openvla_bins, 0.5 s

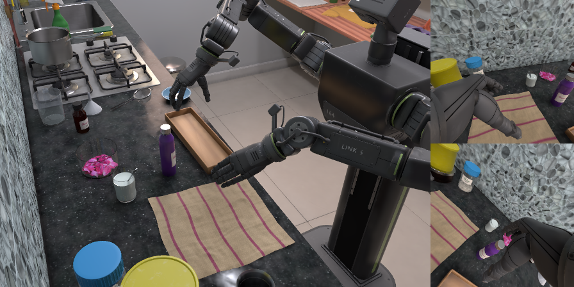R -62 -111 1082, 0 80 60, -88 28 -38, 80, tips 13 -7 104, 18 85 105, 3 87 105, -10 86 102, -24 86 87. L 39 53 940, -32 33 89, 85 -31 42, 80, tips 13 7 104, 18 -85 105, 3 -86 105, -10 -87 102, -24 -86 87. Base. Camera 1686, 0 -80 -59

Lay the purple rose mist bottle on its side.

119 87 185 127 137 135 220 128 131 128 128 125 128 128 126 128 128 125 128 128 126 129 91 124 182 178 96 148 217 128 123 129 128 131 128 128 130 128 128 131 128 128 131 129 128 128 128
